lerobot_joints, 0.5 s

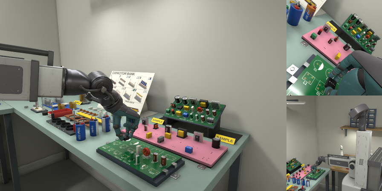R joints 10 82 35 14 -47 -22, 662 -56 50, 1 0 -100, 99 12 1, 18, tips 15 31 121, 23 64 123, 6 64 122, -8 28 65, -17 31 56. Torso joints 691. Base. Camera 309 -566 312, 64 75 -18, 76 -65 0
{"j1.pos": 9.6, "j2.pos": 82.4, "j3.pos": 34.7, "j4.pos": 13.6, "j5.pos": -47.0, "j6.pos": -22.4, "grip.pos": 19, "thumb_x.pos": 15.2, "thumb_y.pos": 30.9, "thumb_z.pos": 121.3, "index_x.pos": 23.2, "index_y.pos": 63.8, "index_z.pos": 123.0, "middle_x.pos": 6.1, "middle_y.pos": 63.6, "middle_z.pos": 122.4, "ring_x.pos": -8.1, "ring_y.pos": 28.3, "ring_z.pos": 64.7, "little_x.pos": -16.9, "little_y.pos": 31.0, "little_z.pos": 56.1, "t1.pos": 691.4, "forward.pos": 0.0, "left.pos": 0.0, "turn_left.pos": 0.0}

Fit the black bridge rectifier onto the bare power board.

{"j1.pos": 9.3, "j2.pos": 81.9, "j3.pos": 32.4, "j4.pos": 14.1, "j5.pos": -46.8, "j6.pos": -22.8, "grip.pos": 3, "thumb_x.pos": 16.4, "thumb_y.pos": 40.7, "thumb_z.pos": 118.3, "index_x.pos": 22.5, "index_y.pos": 58.5, "index_z.pos": 121.9, "middle_x.pos": 5.9, "middle_y.pos": 57.3, "middle_z.pos": 120.4, "ring_x.pos": -8.3, "ring_y.pos": 28.4, "ring_z.pos": 63.5, "little_x.pos": -16.5, "little_y.pos": 31.2, "little_z.pos": 56.9, "t1.pos": 691.3, "forward.pos": 0.0, "left.pos": 0.0, "turn_left.pos": 0.0}
